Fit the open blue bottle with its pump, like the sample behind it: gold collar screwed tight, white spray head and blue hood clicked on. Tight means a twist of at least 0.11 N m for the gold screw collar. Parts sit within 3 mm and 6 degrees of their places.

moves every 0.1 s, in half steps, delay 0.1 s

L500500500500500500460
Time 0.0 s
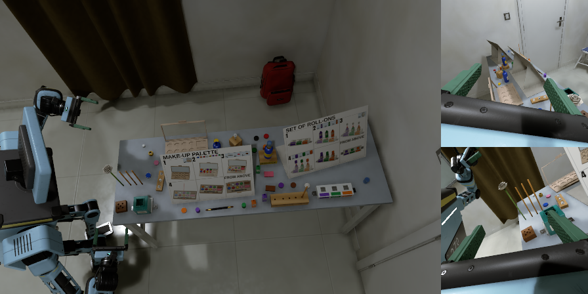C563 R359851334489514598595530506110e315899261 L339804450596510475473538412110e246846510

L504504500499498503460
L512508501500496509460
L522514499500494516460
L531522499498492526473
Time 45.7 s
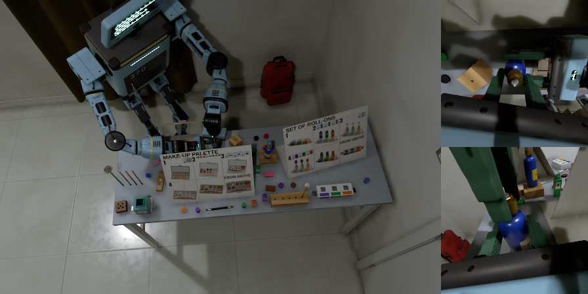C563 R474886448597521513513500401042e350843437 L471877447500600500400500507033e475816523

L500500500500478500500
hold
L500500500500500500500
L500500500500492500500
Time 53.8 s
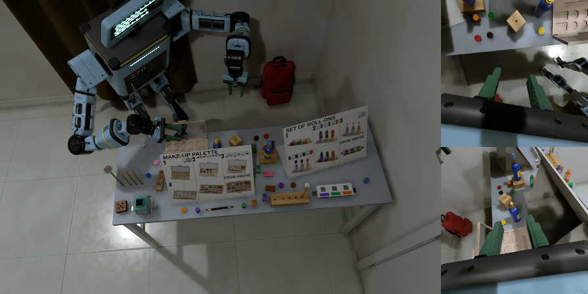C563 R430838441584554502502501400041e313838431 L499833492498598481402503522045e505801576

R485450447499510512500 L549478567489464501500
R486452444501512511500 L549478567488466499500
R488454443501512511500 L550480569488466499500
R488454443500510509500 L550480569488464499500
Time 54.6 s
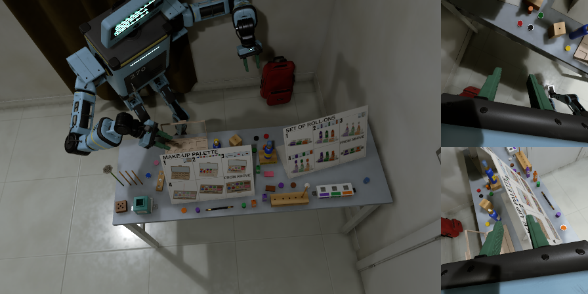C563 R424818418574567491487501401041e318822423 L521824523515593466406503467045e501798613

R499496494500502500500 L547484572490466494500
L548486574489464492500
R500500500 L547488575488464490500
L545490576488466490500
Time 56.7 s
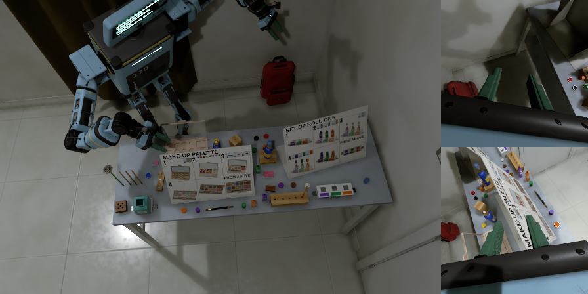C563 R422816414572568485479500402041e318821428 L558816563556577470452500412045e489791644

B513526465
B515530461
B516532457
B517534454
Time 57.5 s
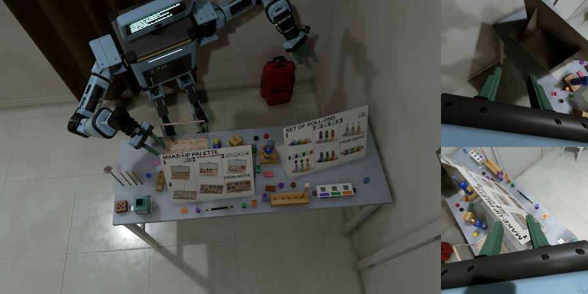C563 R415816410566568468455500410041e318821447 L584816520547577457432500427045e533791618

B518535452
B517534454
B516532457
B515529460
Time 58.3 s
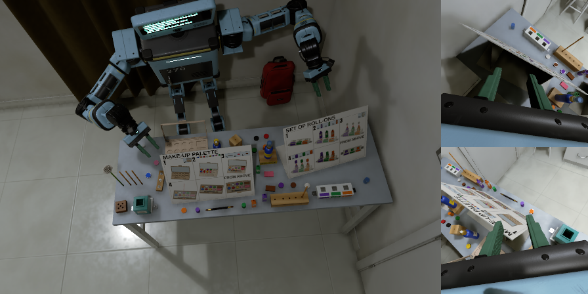C563 R408816407556568452435500424041e322821468 L599816472535577446416500446045e574791578

B505512485
L498498501 B503507490
B501503495
B499503495
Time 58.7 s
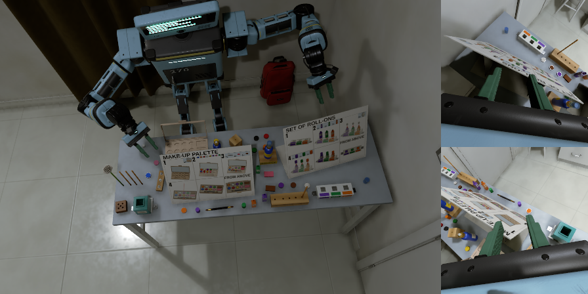C563 R406816407554568450432500427041e324821472 L600816464533577445414500449045e581791569

B498507490
B496512481
B495517473
B493522466
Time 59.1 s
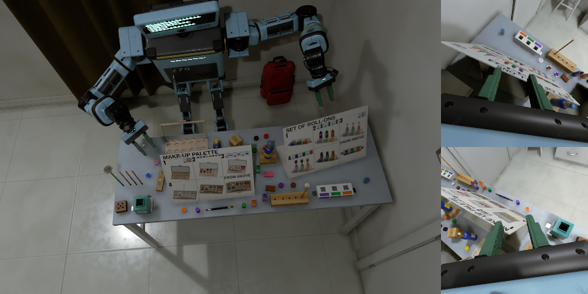C563 R403816410552568448429501430041e324821477 L599816459530577444412500453045e584791566

B492526460
B491529455
B491532450
B491534446
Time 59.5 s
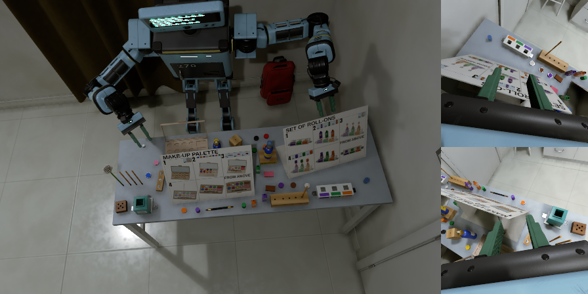C563 R397816420545568442420501440041e327821495 L597816444523577440407500464045e596791553

B490536443
B489537442
B489537442
B490537442
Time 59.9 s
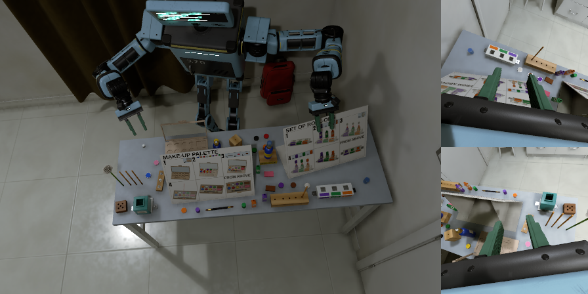C563 R390816434534568435411500454041e334821520 L592816423512577437402500481045e608791531

B490536443
B490534447
B491531451
B492528455
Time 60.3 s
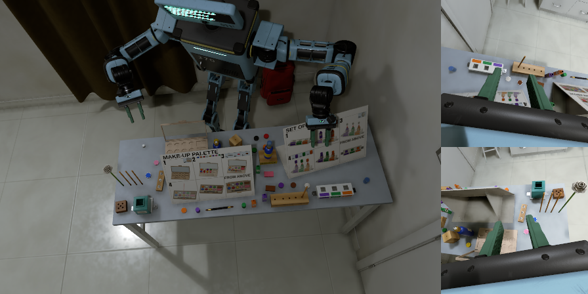C563 R386816449522568430405500470041e345821544 L583816405502577436400500498045e618791508

B492525460
B493521467
B495516475
B497511482
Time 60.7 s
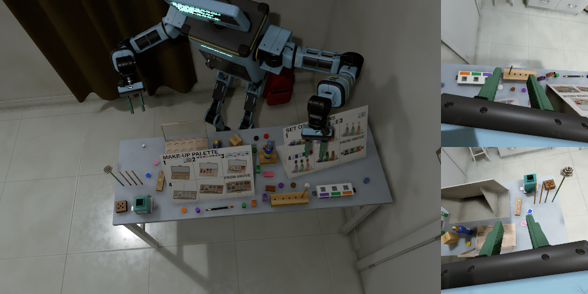C563 R385816460514568428402500481041e356821560 L575816393494577436400500509045e622791490

B498506490
hold
hold
R495518503 L513510502503496501500
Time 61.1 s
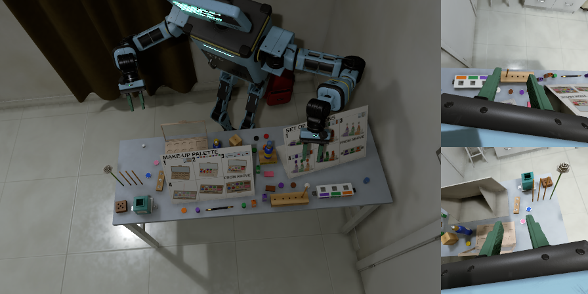C563 R385816462512568428401500484041e359821564 L573816391493577436401500512045e622791485

R490540503500502500500 L529526503506490499500
R486566503503506501500 L548544504509482500500
R482584505503506501500 L564558505512474501500
R477598508503506501500 L574564506512470501500
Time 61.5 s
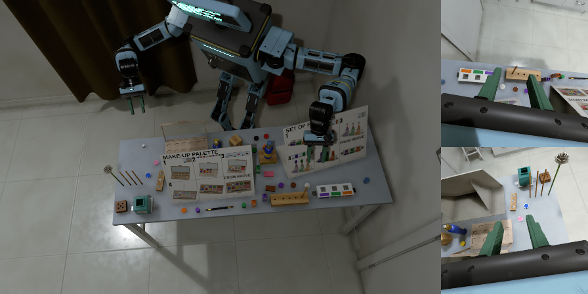C563 R382829463510569428401501487041e360826570 L583825392501581441400500499045e623790488

R475602509503508501500 L576566507512470501500
R474604507503508501500 L581568507512468501500
R474604507503508501500 L581568507510468502500e504500512
R474604507503508501500 L581568507508470502500e504502512
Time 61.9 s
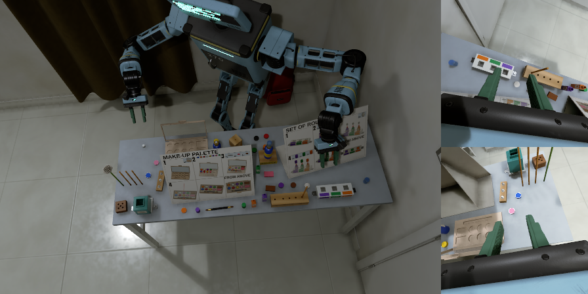C563 R377849464506570429400500492041e361832576 L598838393511585449402500478045e624789491

R477604508503508501500 L581566507505470502500e502504504
R475604509503508501500 L580566510505472502500
R475602509503506501500 L576566511505472502500
R477600508503506501500 L577570513504472500500
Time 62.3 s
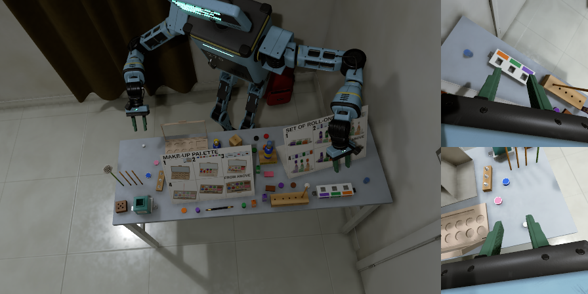C563 R371872466502572430400500497041e365838581 L616852396520588456410499457045e625790492

R480588506503506501500 L576568511503474501500
R485568506503506501500 L577568513503476501500
R488544504 L576568514503476501500
R495522503 L574568515500478500500
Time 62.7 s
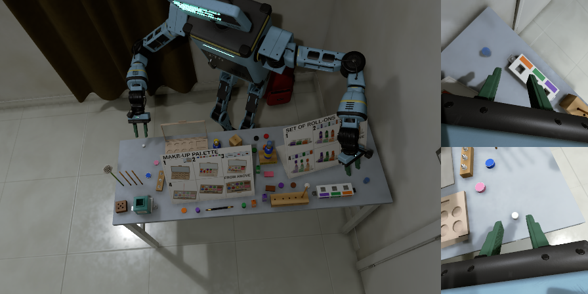C563 R367889467499573432400500501041e369844582 L633867399528589463420500440045e624790490

L574568515500478500500e494520480
L569564515501480502500
L559558514501482502500
R499498498 L547544511500486500500
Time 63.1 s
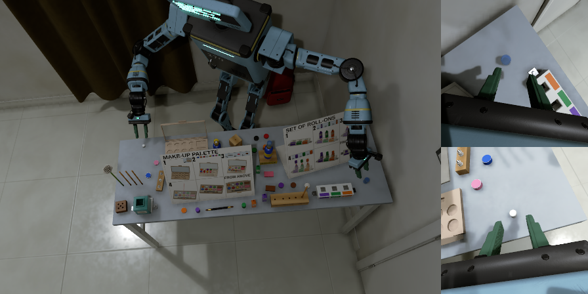C563 R367891467499573432400500502041e369845582 L649882402532589468431500428045e623793486

L531528506499492498500
L514514504500496500500
hold
L500500500
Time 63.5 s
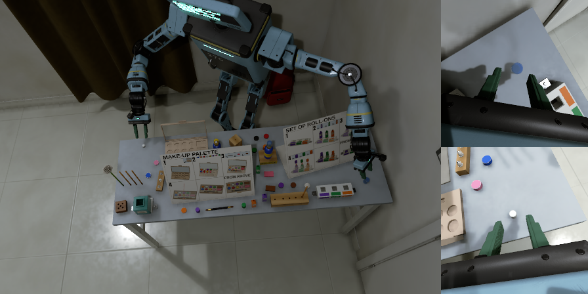C563 R367891467499573432400500502041e369845582 L654887403534589470435500424045e621795482

L500500500
hold
hold
hold
L499500498
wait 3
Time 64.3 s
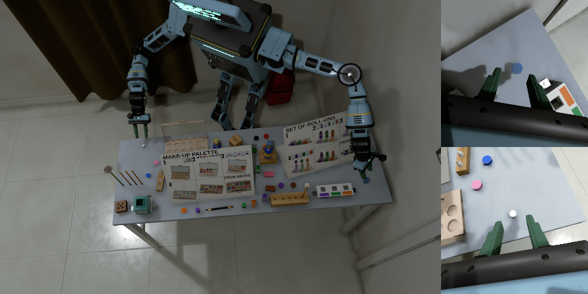C563 R367891467499573432400500502041e369845582 L654887403534589470435500424045e621795482

R504512486 L501516493
R506522474500502500500 L503530485502500499500
R505530468 L508538482
R501530468 L513540486
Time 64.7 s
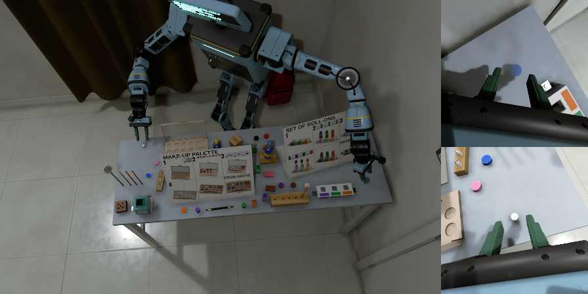C563 R368894463498573432400500502041e370847579 L655892401534589471435500424045e619797478

R499528473 L514534488
R499524480 L510528490
R501514488 L506516494
R500504496
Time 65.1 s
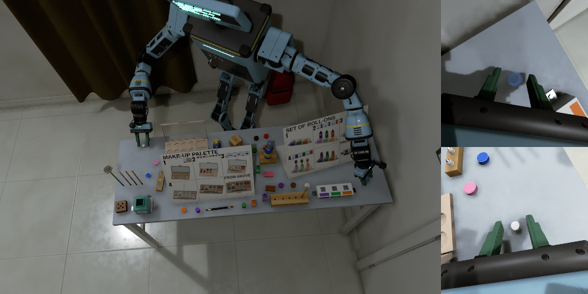C563 R368900458498573432400500502041e373850572 L657899399534589471435500424045e615802471

hold
R501500502500500500460 L501500502500500500460
L500500500500500500460
L500500500500500500460
